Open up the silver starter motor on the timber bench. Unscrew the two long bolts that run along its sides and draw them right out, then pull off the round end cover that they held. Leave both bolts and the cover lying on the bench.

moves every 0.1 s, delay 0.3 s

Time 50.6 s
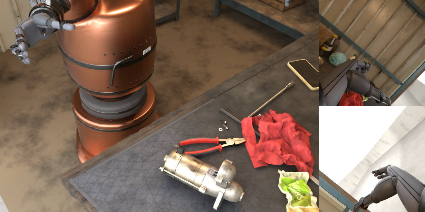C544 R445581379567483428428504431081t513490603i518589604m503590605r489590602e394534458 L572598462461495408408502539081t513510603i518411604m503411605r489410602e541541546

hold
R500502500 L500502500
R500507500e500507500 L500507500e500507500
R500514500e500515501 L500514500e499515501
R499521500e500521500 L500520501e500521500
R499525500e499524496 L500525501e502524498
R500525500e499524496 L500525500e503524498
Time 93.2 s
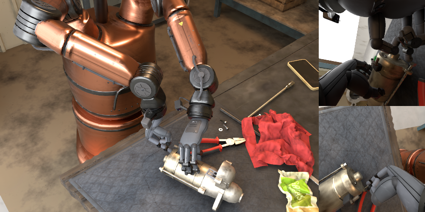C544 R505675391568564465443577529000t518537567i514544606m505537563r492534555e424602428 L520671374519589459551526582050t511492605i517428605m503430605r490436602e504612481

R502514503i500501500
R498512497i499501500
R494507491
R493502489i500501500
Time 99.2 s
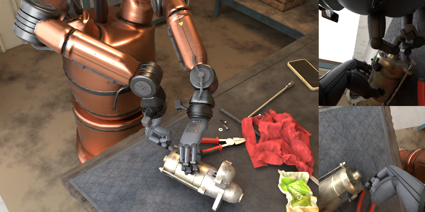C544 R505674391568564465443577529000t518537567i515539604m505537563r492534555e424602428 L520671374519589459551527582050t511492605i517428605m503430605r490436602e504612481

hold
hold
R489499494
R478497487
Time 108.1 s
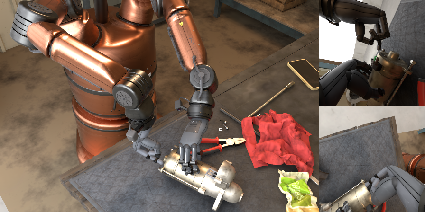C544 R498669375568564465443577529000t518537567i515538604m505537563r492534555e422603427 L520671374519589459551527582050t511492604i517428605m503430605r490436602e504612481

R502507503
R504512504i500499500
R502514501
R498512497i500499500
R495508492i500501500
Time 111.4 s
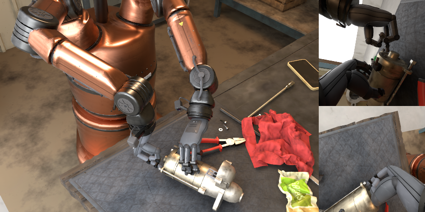C544 R497674375568564465443577529000t518537567i515541605m505537563r492534555e422607426 L520671374519589459551527582050t511492604i517428605m503430605r490436602e504612481

R502484500
R505489507
R508496513i500495499
R507506511i500499500
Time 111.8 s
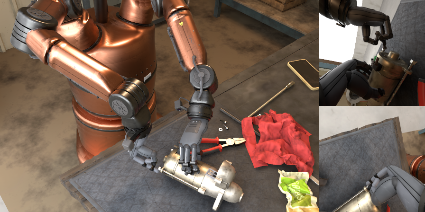C544 R495672372568564465443577529000t518537567i514544606m505537563r492534555e421607426 L520671374519589459551527582050t511492604i517428605m503430605r490436602e504612481

R505511508
R501514503
R498512497i500501500
R495508491
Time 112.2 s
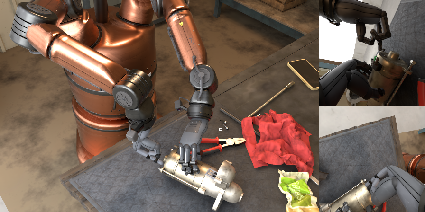C544 R498670376568564465443577529000t518537567i515539604m505537563r492534555e421604427 L520671374519589459551527582050t511492604i517428605m503430605r490436602e504612481

R494502489
R494497490i500501501
R496492493i500501500
R499487497i500499500
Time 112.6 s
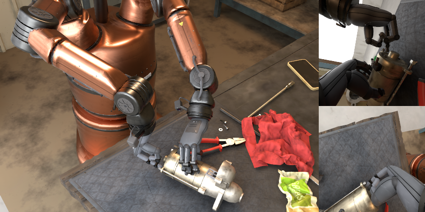C544 R497674375568564465443577529000t518537567i515540604m505537563r492534555e422607426 L520671374519589459551527582050t511492604i517428605m503430605r490436602e504612481

R501484501
R505489507i500495499
R508496512
R507506511i501496499
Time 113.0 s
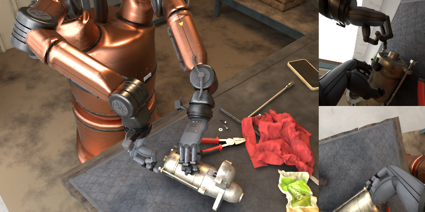C544 R495672372568564465443577529000t518537567i514546606m505537563r492534555e421606426 L520671374519589459551527582050t511492604i517428605m503430605r490436602e504612481

R505512508
R502514503i500499500
R498512497
R495507491
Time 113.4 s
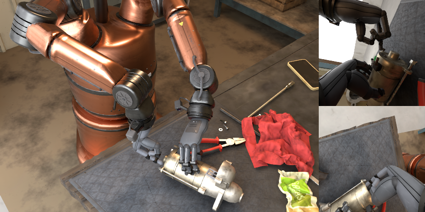C544 R498670376568564465443577529000t518537567i514541605m505537563r492534555e421604427 L520671374519589459551527582050t511492604i517428605m503430605r490436602e504612481

R493502489
R494497490
R496492492
R499487497
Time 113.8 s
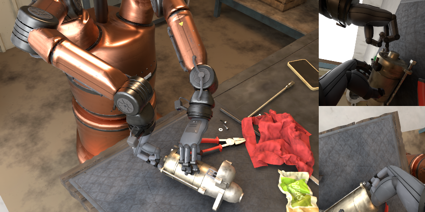C544 R497674375568564465443577529000t518537567i515539604m505537563r492534555e422607426 L520671374519589459551527582050t511492604i517428605m503430605r490436602e504612481

R502484501
R505488507
R508496512
R506506511
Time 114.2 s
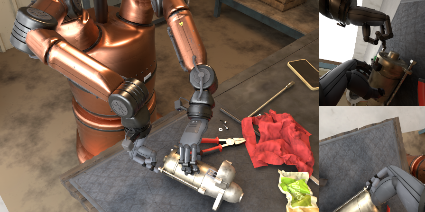C544 R495672372568564465443577529000t518537567i514542605m505537563r492534555e421606426 L520671374519589459551527582050t511492604i517428605m503430605r490436602e504612481

R505512508
R502514503
R498512497
R495507492
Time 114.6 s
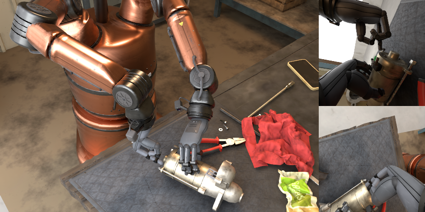C544 R498670376568564465443577529000t518537567i515539604m505537563r492534555e421604427 L520671374519589459551527582050t511492604i517428605m503430605r490436602e504612481

R493502489
R494497490
R496492492
R499486497
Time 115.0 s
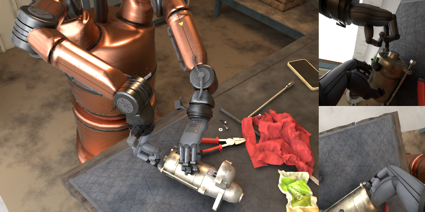C544 R497674375568564465443577529000t518537567i515539604m505537563r492534555e421606426 L520671374519589459551527582050t511492604i517428605m503430605r490436602e504612481

R502484501
R505489507
R507496511
R504499507
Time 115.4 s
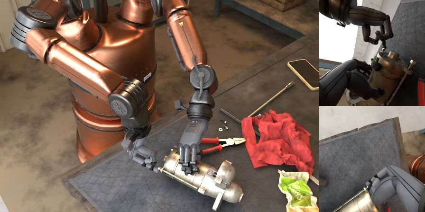C544 R495672372568564465443577529000t518537567i514542605m505537563r492534555e421606426 L520671374519589459551527582050t511492604i517428605m503430605r490436602e504612481

hold
hold
R501501500
R501502501
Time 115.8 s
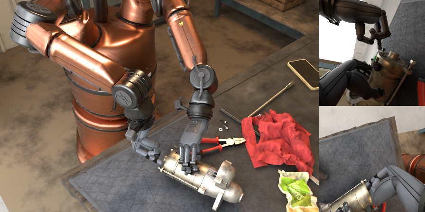C544 R497669375568564465443577529000t518537567i515539604m505537563r492534555e421604427 L520671374519589459551527582050t511492604i517428605m503430605r490436602e504612481

R502507503
R503512505
R502513502
R498511497
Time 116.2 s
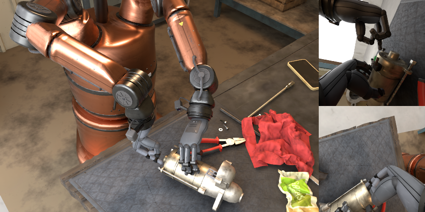C544 R497669376568564465443577529000t518537567i515539604m505537563r492534555e421604427 L520671374519589459551527582050t511492604i517428605m503430605r490436602e504612481

R495507492
R493502489
R494497490i500501500
R496492492
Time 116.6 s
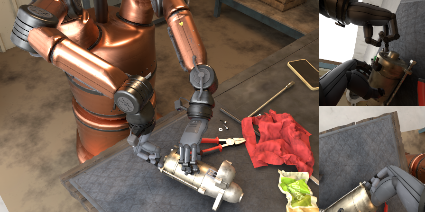C544 R497674376568564465443577529000t518537567i515539604m505537563r492534555e421606426 L520671374519589459551527582050t511492604i517428605m503430605r490436602e504612481

R499486497
R502484501
R506489507
R506497511i499500500
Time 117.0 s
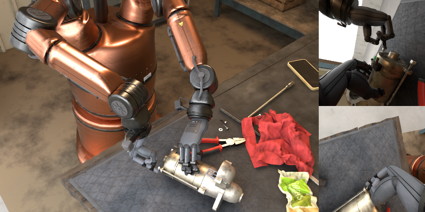C544 R495673372568564465443577529000t518537567i515540605m505537563r492534555e421607426 L520671374519589459551527582050t511492604i517428605m503430605r490436602e504612481

R506506511i499500500
R505512507i500501501
R502514502i500502501
R498512497
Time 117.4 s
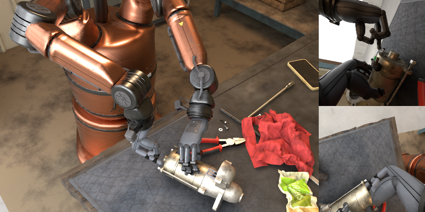C544 R497669375568564465443577529000t518537567i515538604m505537563r492534555e421604427 L520671374519589459551527582050t511492604i517428605m503430605r490436602e504612481

R495507492
R493502489
R494497490
R496492493
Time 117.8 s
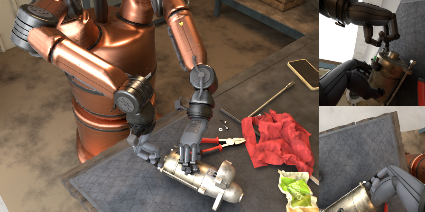C544 R497674376568564465443577529000t518537567i515540605m505537563r492534555e422606426 L520671374519589459551527582050t511492604i517428605m503430605r490436602e504612481

R499487497i500497499
R501485501
R505489507i500497499
R507496511
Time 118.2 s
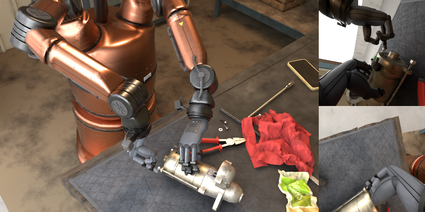C544 R495672372568564465443577529000t518537567i515543605m505537563r492534555e421607426 L520671374519589459551527582050t511492604i517428605m503430605r490436602e504612481

R507506511i500501500
R505512508
R502514503
R498512497
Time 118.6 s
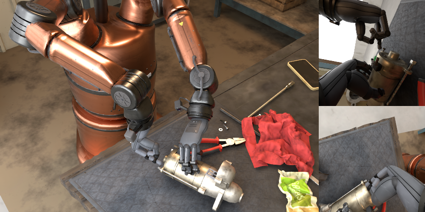C544 R497669375568564465443577529000t518537567i515539604m505537563r492534555e421604427 L520671374519589459551527582050t511492604i517428605m503430605r490436602e504612481

R495507491i500501500
R493502489
R493497490
R495492491i499500500
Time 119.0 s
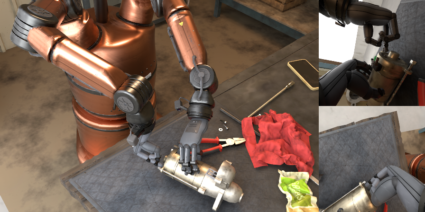C544 R497674376568564465443577529000t518537567i515538604m505537563r492534555e421605426 L520671374519589459551527582050t511492604i517428605m503430605r490436602e504612481

R499486495
R502483501
R505489508
R507496511i500501500
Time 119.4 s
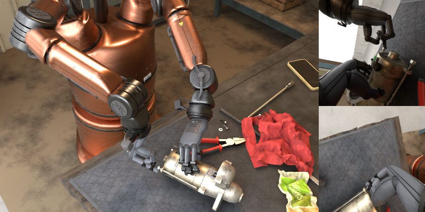C544 R495673372568564465443577529000t518537567i514540605m505537563r492534555e421606426 L520671374519589459551527582050t511492604i517428605m503430605r490436602e504612481

R507506510i500501500
R505512508
R502514503i500501501
R498511497
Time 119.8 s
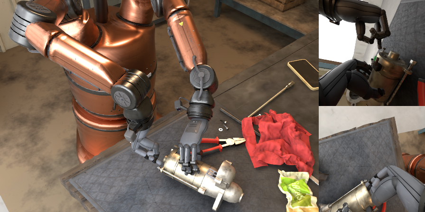C544 R497669375568564465443577529000t518537567i515539604m505537563r492534555e421603427 L520671374519589459551527582050t511492604i517428605m503430605r490436602e504612481

R494508492 Lt501491500i501507500
R493503489
R494497490
R496492493i499500500
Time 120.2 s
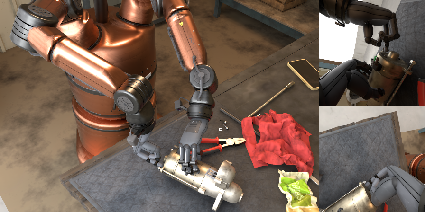C544 R497674376568564465443577529000t518537567i515539604m505537563r492534555e421605426 L520671374519589459551527582050t511492604i517428605m503430605r490436602e504612481

R499487497
R502485501
R505488507i501496499
R509495512i501495498
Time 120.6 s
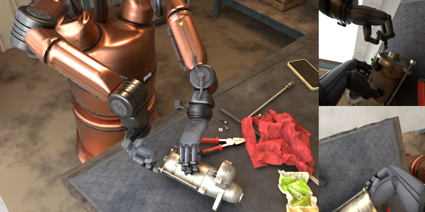C544 R495673372568564465443577529000t518537567i514545606m505537563r492534555e421606426 L520671374519589459551527582050t511492604i517428605m503430605r490436602e504612481

R508505512i501496499
R505512508i500499500
R501514502
R498512497
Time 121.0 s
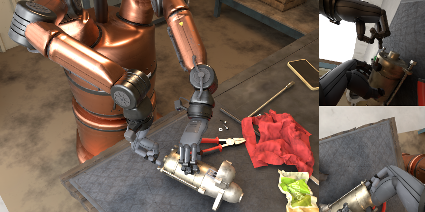C544 R497669375568564465443577529000t518537567i515540605m505537563r492534555e421603427 L520671374519589459551527582050t511492604i517428605m503430605r490436602e504612481

R495507492
R493502489
R494498490
R496493492
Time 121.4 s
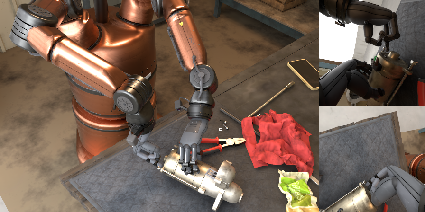C544 R497674376568564465443577529000t518537567i514540605m505537563r492534555e421605426 L520671374519589459551527582050t511492604i517428605m503430605r490436602e504612481

R499487496
R501484501i501497499 Lt503491500
R505489507i500497499
R507496511
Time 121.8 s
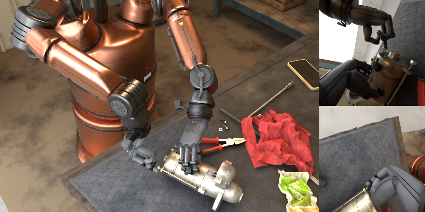C544 R495673372568564465443577529000t518537567i514542605m505537563r492534555e421606426 L520671374519589459551527582050t511492604i517428605m503430605r490436602e504612481

R507505510i500501500
R505512508
R501514503
R498512497
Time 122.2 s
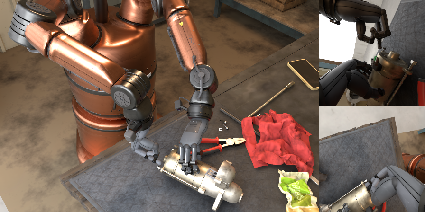C544 R497669375568564465443577529000t518537567i515539604m505537563r492534555e421603427 L520671374519589459551527582050t511492604i517428605m503430605r490436602e504612481

R495507492i500501500
R493503489
R493497489i499503501
R494492490i500501500
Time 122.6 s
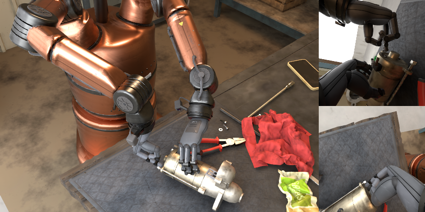C544 R497674376568564465443577529000t518537567i515538604m505537563r492534555e421605426 L520671374519589459551527582050t511492604i517428605m503430605r490436602e504612481

R498486495i500499500
R501483500 Li500509500
R507487507i500496499
R509494511i500496499
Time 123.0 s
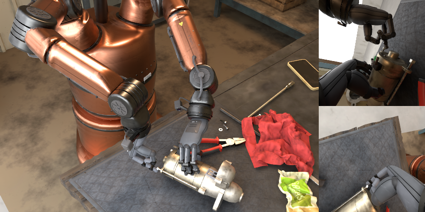C544 R494673372568565465443576530000t518537567i514544606m505537563r492534555e421606426 L520671374519589459551527582050t512491604i517427605m503430605r490436602e504612481

R505500507i500499500 Li501508500
R502500502
hold
hold
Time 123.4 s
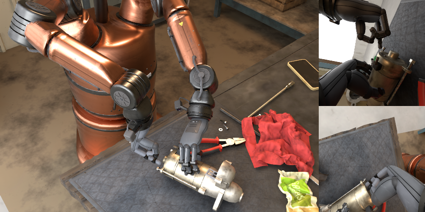C544 R497669375568564465443577529000t518537567i514540605m505537563r492534555e421603427 L520671374519589459551527582050t512491604i517427605m503430605r490436602e504612481

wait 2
R501507503
R502513505
R501514502
R498511497
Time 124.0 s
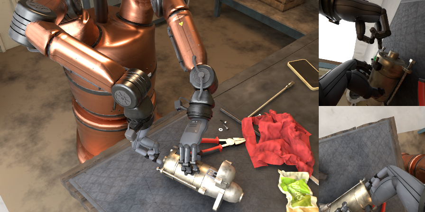C544 R497669376568564465443577529000t518537567i515539604m505537563r492534555e421603427 L520671374519589459551527582050t512491604i517427605m503430605r490436602e504612481

R494507492
R493502489
R494497490
R496492492
